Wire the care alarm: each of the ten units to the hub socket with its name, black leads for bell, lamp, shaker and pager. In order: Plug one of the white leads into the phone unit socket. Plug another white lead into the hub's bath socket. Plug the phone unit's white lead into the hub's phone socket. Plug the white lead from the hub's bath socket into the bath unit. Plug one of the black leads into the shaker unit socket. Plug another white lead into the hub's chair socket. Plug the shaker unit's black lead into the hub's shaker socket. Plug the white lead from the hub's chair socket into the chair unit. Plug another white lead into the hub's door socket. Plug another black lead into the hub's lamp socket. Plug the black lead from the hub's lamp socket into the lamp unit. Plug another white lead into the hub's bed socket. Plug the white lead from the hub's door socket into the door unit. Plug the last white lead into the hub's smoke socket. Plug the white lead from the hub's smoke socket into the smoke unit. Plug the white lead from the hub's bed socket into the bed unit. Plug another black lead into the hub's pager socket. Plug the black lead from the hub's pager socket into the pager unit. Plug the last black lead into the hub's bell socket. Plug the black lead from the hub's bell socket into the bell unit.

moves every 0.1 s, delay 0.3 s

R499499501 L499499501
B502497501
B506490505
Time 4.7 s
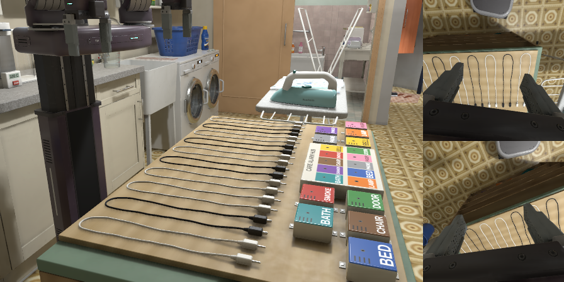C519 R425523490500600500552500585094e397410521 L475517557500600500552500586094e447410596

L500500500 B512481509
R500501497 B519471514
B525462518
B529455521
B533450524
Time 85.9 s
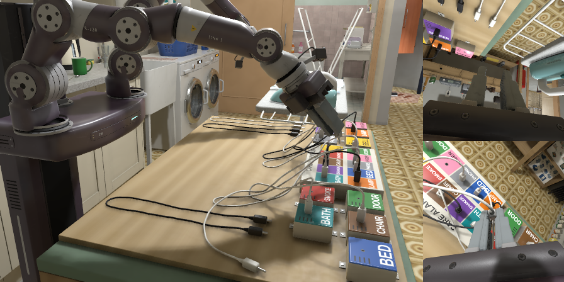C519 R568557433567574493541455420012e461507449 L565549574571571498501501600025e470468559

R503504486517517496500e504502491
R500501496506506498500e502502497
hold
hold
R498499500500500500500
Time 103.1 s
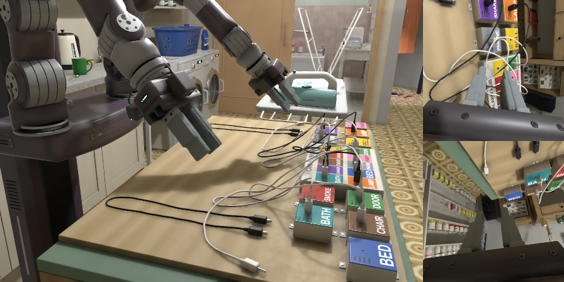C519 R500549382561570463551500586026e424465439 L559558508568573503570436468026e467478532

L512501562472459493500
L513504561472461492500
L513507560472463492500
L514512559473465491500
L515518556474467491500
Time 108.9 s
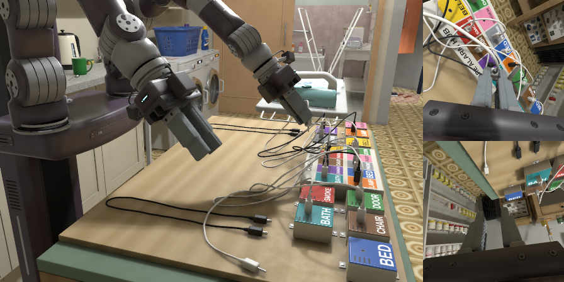C519 R500549382561570463551501586026e424465439 L557557453562574476520456413012e474485507

L493503453519535486500
L495505468517532486500
L497503485510521490500
hold
hold
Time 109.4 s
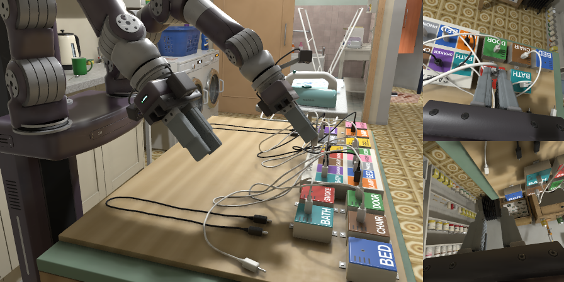C519 R500549382561570463551500586026e424465439 L553559424559572464455492411012e476496495

L499498501
hold
hold
hold
L504499497
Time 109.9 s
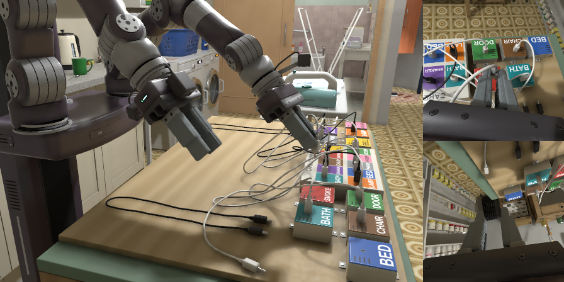C519 R500549382561570463551500586026e424465439 L553559422558571460444500417012e476496495

L509501493
L508511495
L503522499
L499530501
L498530502
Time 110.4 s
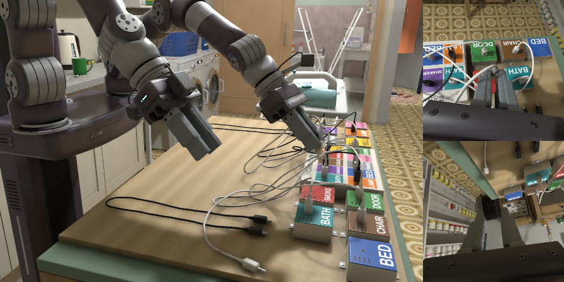C519 R500549382561570463551500586026e424465439 L554559420558571461444500417012e477500493

L499525502
L499518502
L496510504
L492503506
L492499506
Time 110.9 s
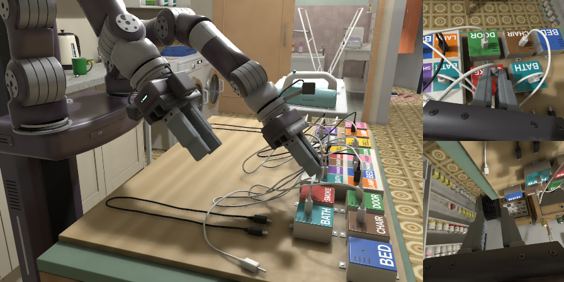C519 R500549382561570463551500586026e424465439 L555573419558571460444500417012e479507491

L494499505
hold
L498501502
L499506502
L499509501
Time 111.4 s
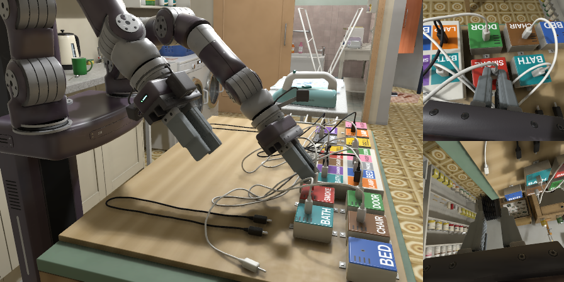C519 R500549382561570463551500586026e424465439 L553576421559571460444500417012e478506492

L499506501
hold
hold
L500506501
L500511501501500501500
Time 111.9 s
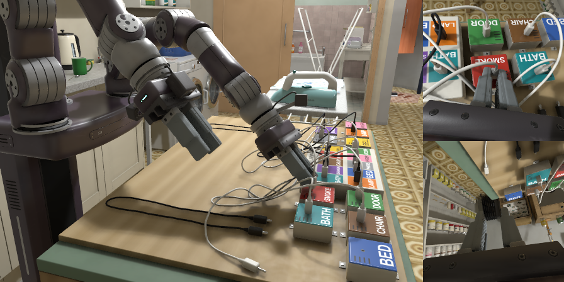C519 R500549382561570463551500586026e424465439 L553579421559570460444500417012e478507491

L500514501
L501517501501500502500
L501515501
hold
hold
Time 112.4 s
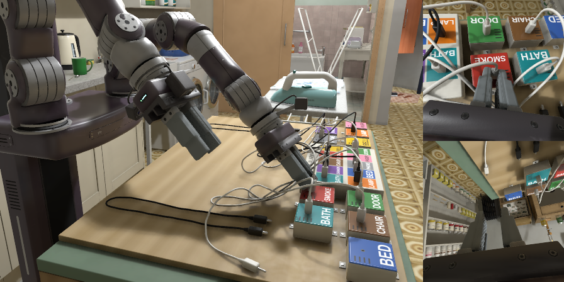C519 R500549383561570463551500586026e424465439 L553581421559571461444500417012e479509491

hold
hold
L500507501501500501500
L499501502
L499498502500500501500
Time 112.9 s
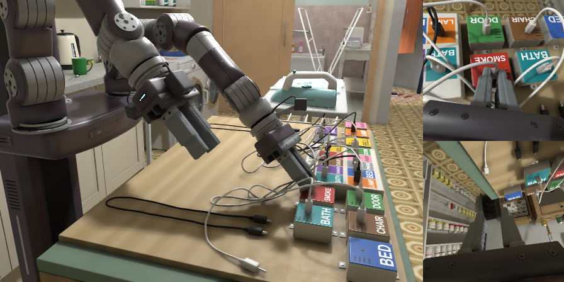C519 R499549383561570463551500586026e424465439 L553581421559570460444500417011e479510491

L499496502
hold
hold
hold
hold
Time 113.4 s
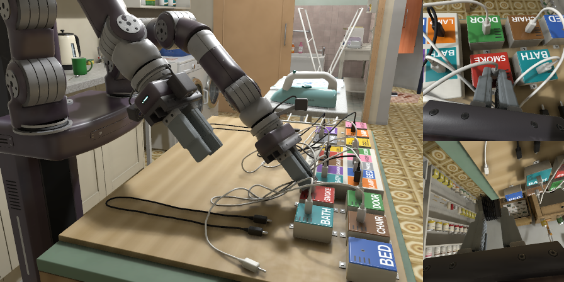C519 R500549382561571463551500586026e424465439 L553581421558571460444500417011e479508491

L499496502500500499510
L499496502500500499506
hold
hold
R501501499 L495497504
R504504498500501500500 L486489510
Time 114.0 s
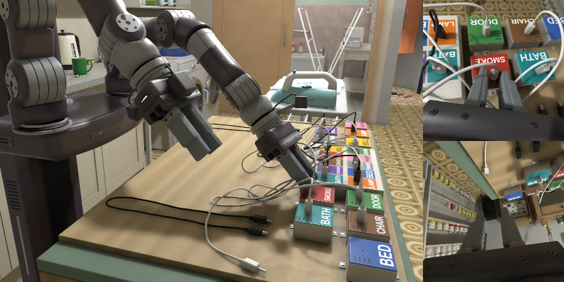C519 R500549382561570463551500586026e424465439 L553579421559570460444500417017e478508491

R506507496500502500500 L477478516495495504500
R509510494500502500500 L471469521486487511500
R510512493 L472466531480480516508
R510514493 L476466543478476519500
R509515494 L484472554478474519500
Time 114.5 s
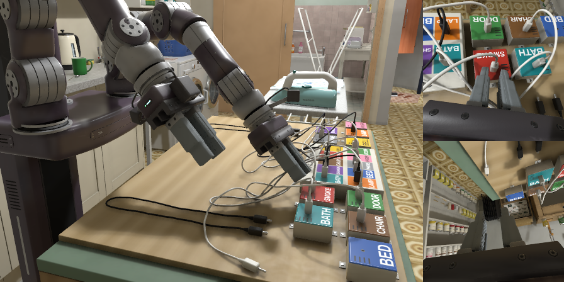C519 R502552380560571463553500585026e427467437 L547573425558570459448494415017e473497497

R508516495499499499500 L493479561478473518500
R507516496e505523496 L501487565477471518500
R506517497499499499500 L507492566477469517500
R506518497 L511495566476467516500
R505518497 L513495566475466515500
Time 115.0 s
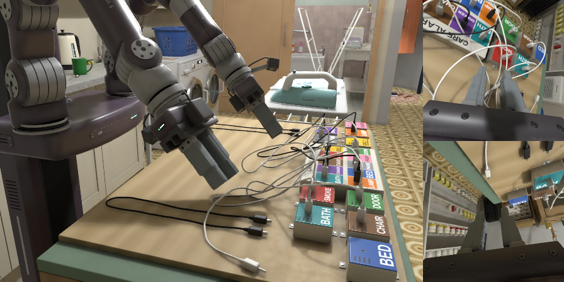C519 R507560377560571463553500585026e431474433 L539560447555571455490453413025e466481514

R504519498 L515497567474465514500e501485525
R503518498500501500500 L516498568474464513500e503488523
R503518497500503500500 L517499568474464513500e505492522
R503519497500504500500 L517500567473464512500e506495521
R502517498500504500500 L517503567473464512500e509498521
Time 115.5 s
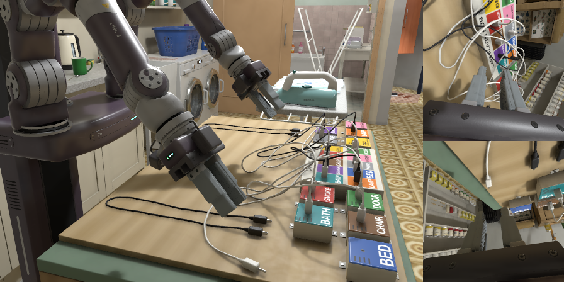C519 R510570375561570463552500586026e434485431 L544557481561567457549426454025e464472530

R501512498500505500500 L518505567473465512500
R500506499499505500500 L518508566473467512500
R500502500 L519513565473468513500
L519524557474468514500
L519538545475469514500
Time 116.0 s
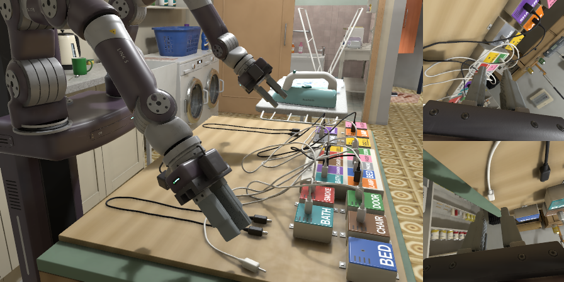C519 R512579373558570459557500582026e436495431 L553558514570563467571436529025e468469541

L516543528475470514500
L511537513476470514500
L505524504481477511500
L501511501490488506500
hold
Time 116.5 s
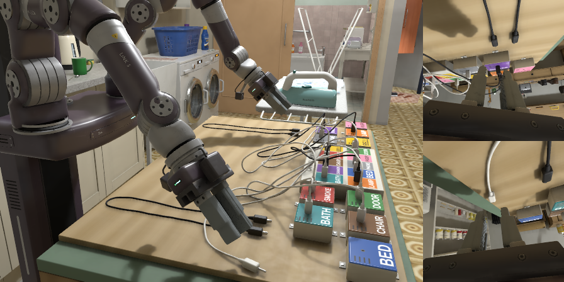C519 R512580373557570457559501581026e436497432 L563573539569568475549480585025e483478551

hold
hold
hold
hold
R499499501 L499499499
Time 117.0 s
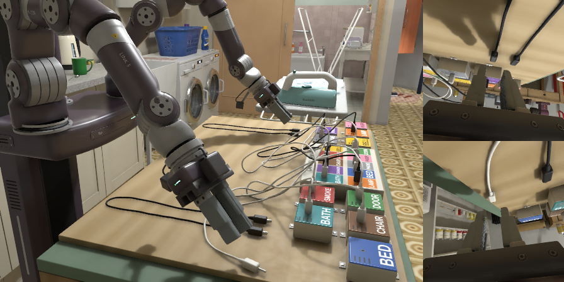C519 R512580373557570457559501581026e436497432 L564580540567571478531500595025e488481551

hold
R499499501
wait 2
R505509496501498500500 L506509497500499500500
R510519492 L513518494501498500500
R509522492501498500500 L512522494
R504518496500499500500 L505518497
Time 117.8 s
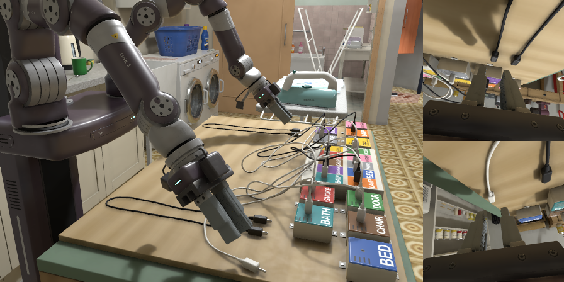C519 R512580373557570458559501581026e436497432 L565580540567571478531500595025e488481551

R500512500 L499512501
R498509501 L498508501
L499504501
R499502500
hold
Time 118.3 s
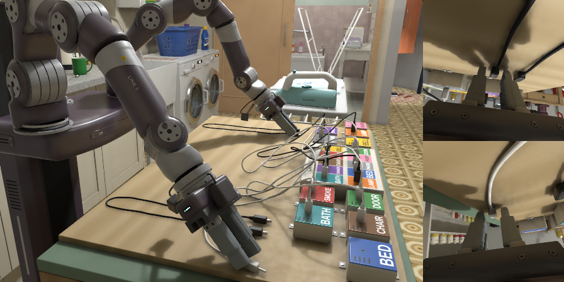C519 R516590370558571460557500582026e440504428 L569590538567571480530499595025e494489549

hold
hold
R499501501500500500474 L500502500500500500474
hold
R499501500
hold
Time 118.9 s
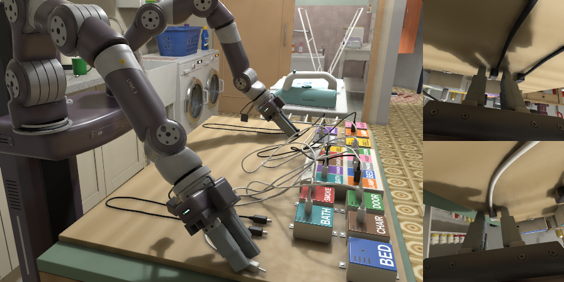C519 R515590370558570459557500582026e440506428 L569590538567571479530499595025e494490549

hold
hold
R491492506 L489493504
R483482511502503499500 L480482506503502499500
R483470510512518492500 L481464506516515495500
R488464506522534484500 L486453502531529491500
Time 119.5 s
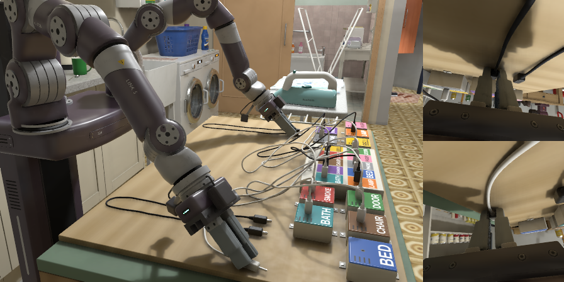C519 R515590371558570459557500582012e438505429 L568590538567571479530499595011e493489549

R494460504527541480500 L495447491540537489500
R499457503528541479500 L502447479541538490500
R508458502528539478500 L512457464541537492500
R519461501527536477500e509476501 L519470452541536493500
R532471498526533478500e517490495 L523483445539536495500
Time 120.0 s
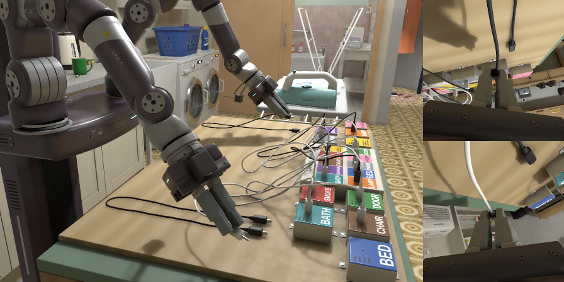C519 R509576374555570455581469550012e433494434 L562573539569570482557462573011e481476548

R540480496526530478500 L525489443537536496500
R544487495526527478500 L527492443536536496500
R545493495526525478500 L527495443535537496500
R545496495527524479500 L527495443533538495500
R544499496527522480500 L527498443532538495500
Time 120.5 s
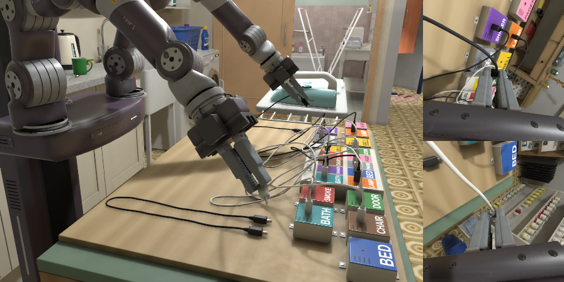C519 R524558373555571455563430467012e442487433 L573558511566574490571434476011e481477531

R544503496528522482500 L527500443531539493500
R543508496529521483500 L526502445531541491500
R537519497529522485500 L521505457530542489500
R527527498529522486500 L513508473528539489500
R514527500530523487500 L506505488517525492500
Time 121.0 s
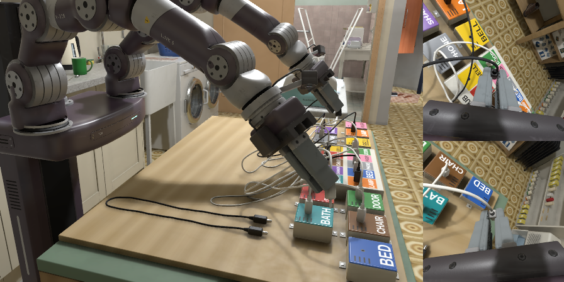C519 R546558371562570465519443420012e453497426 L585557484565575491530463412011e490489518

R503520501528522489500 L501501498506510497500
R498511501518514494500 L499499502
hold
hold
hold
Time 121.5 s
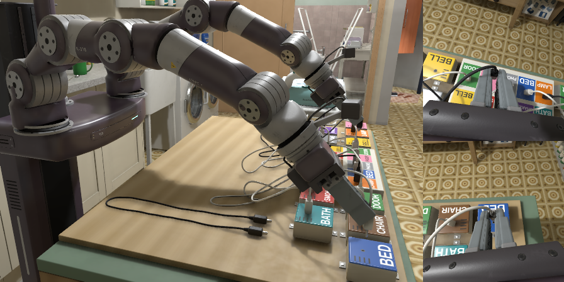C519 R558570370567570477474494404012e462512420 L592560470568571483476500403011e494500512

hold
hold
R498498502 L498499502
L498499503
hold
hold
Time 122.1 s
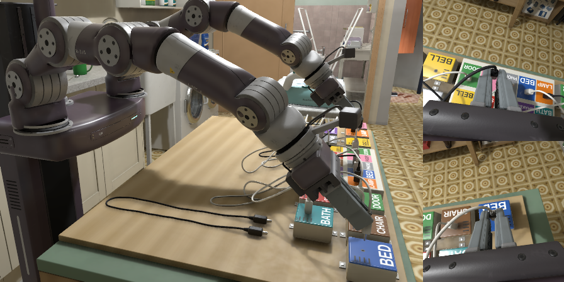C519 R558572369567571478470499405012e462513419 L592560470568571483476500403011e494500512

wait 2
R499506502 L500510500500500499500
R499514503 L500521500
R500517503 L500530500500500499500
R500513501 L499530501
R499507501 L498526501
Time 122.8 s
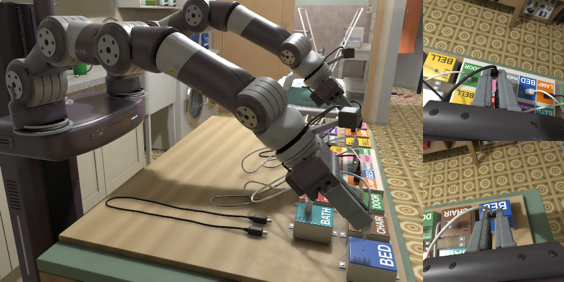C519 R558573370567571478470499405012e463515419 L592563470569571483476500403011e495502512

L498520501
L498515501
L498514501
L498508501
hold
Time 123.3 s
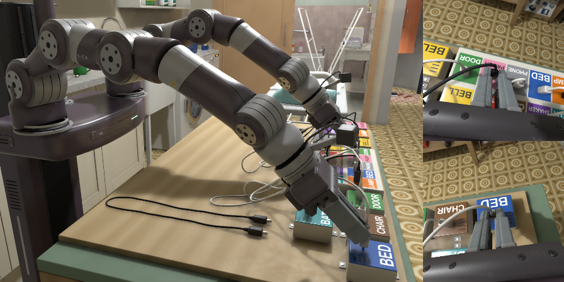C519 R558578370568570478470499405012e463517419 L592575470569570483476500403011e496507511

L499505501
hold
hold
hold
R499507501 L500507501501500502500
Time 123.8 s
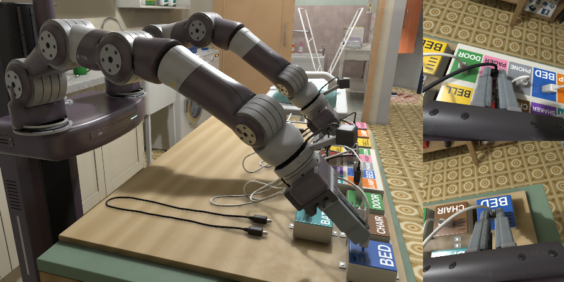C519 R558578370568570478470499405012e463517419 L592578470570570483476500403011e497509510

R499512501501500502500 L500511501
R499516500 L500515501501500502500
R500518500501500503500 L501519501
R500518501 L501519500501500503500
hold
hold
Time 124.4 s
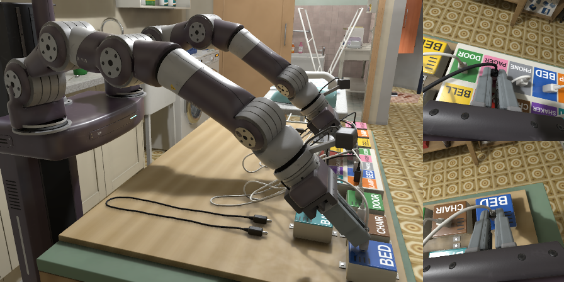C519 R558580370568570478470499405012e464520418 L592580470569570483476501403011e498512510

hold
hold
R499508501501499502500 L500508501500500502500
R498501502501499501500 L499502501500500501500
R498498502 L499499501
R498496502 L499497501
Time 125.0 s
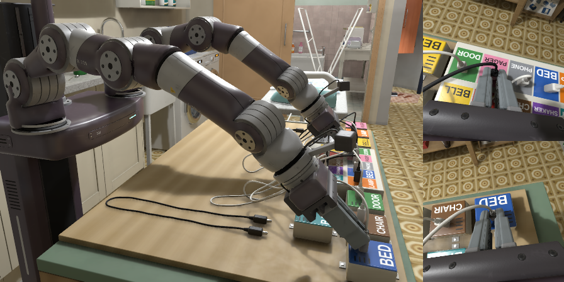C519 R558580370568570477469499405012e464520418 L592580470570570483476501403011e498512510

hold
L499496501
hold
hold
R498496502500500500510 L499497501500500499510
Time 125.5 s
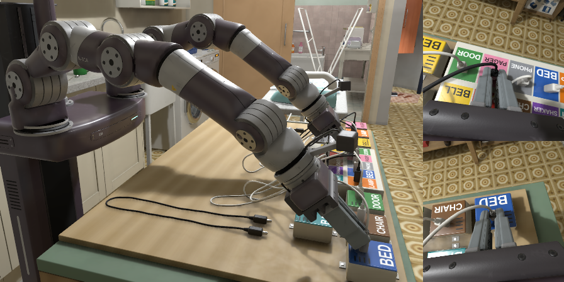C519 R558580370568571478470500405012e463518419 L592580470569571484476501403011e497510510

R498496502500500500506 L499497501500500499506
hold
hold
R493496503 L493496502
R483488506 L483488505
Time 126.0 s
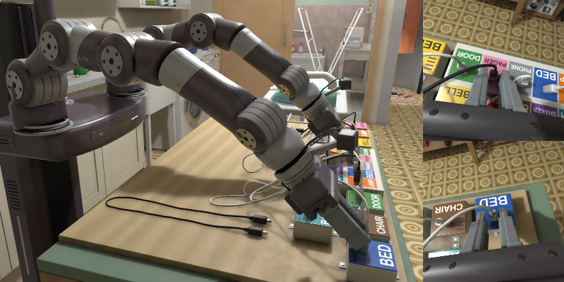C519 R558579370568571478470500405018e463517419 L592579470569571484476501403019e497509510

R474479508492495503500 L472479508492492504500
R470473508478486510500 L465472511480476511500
R468471509468478516508e483463519 L463468518472464516508
R466469512465473520500 L463468528469459517500
R464471517466470521500 L467473541469458515500
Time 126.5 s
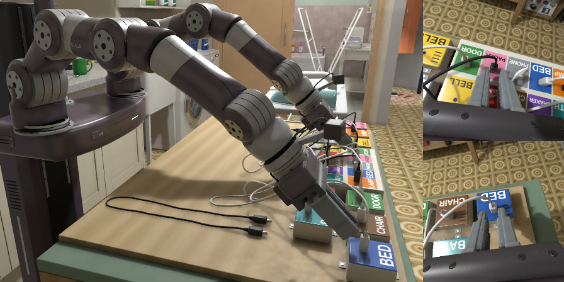C519 R551574372566571476475491404018e457505423 L585573472568572484485492401017e491497512

R463474523467467521500 L474479551470458512500
R463481529467463521500 L482487559469458509500
R465488534468460521500 L488492562469459505500
R467495538468457520500 L492496562469459502500
R469500540468455519500 L495498562468461500500
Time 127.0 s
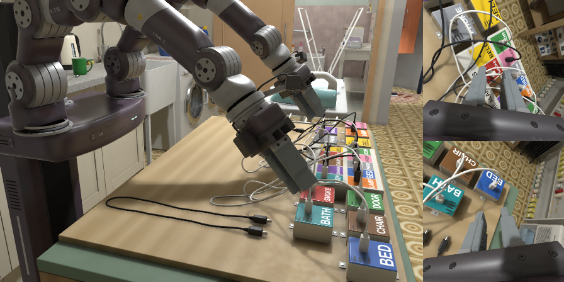C519 R535561379558573464527441424026e447489432 L570560488560579487550451428025e481480522

R473508538469455517500 L496499560469464499500
R480518533472458515500 L498501556472468499500
R487526527473459513500 L499504552473470500500
R497536518471458513500 L501510553471470501500
R504542509469455512500 L502517554469469502500
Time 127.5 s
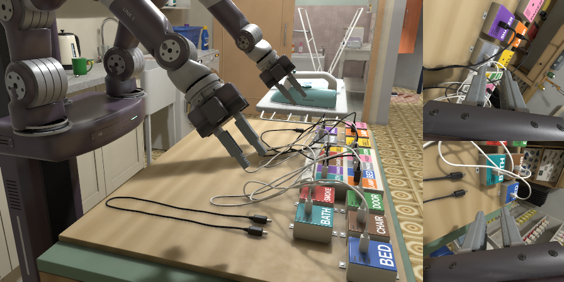C519 R519559398560572466578438507026e433478443 L566558519567573486575434511025e475472538

R506537504467454511500 L505531544468467504500
R504525502469457509500 L509543529469467506500
R502512500480472505500 L508542515469467507500
R500504500 L505530505472469507500
L502515500482480505500
